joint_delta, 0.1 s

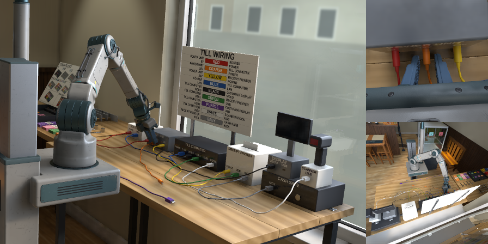R joints -49 50 -18 90 -11 19 48, 623 343 863, 48 1 -88, 3 -100 0, 25. Torso joints 521. Base. Camera -694 -1531 1410, 61 77 -19, 79 -61 7

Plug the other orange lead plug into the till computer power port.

R464464457554510506544500 B500500500
